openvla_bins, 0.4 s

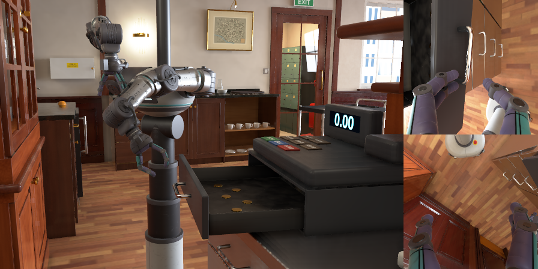R -267 -123 1149, 0 99 16, 89 7 -45, 83, tips 0 -50 96, 8 49 97, -8 49 97. L -107 84 958, 59 81 -3, -81 59 -5, 27, tips 0 19 96, 8 -19 96, -8 -19 96. Camera 338, 0 -99 -16

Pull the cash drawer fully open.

128 128 128 128 128 128 255 128 128 128 128 128 128 128 128 128 114 109 129 128 128 128 83 128 128 128 128 128 128 128 128 128
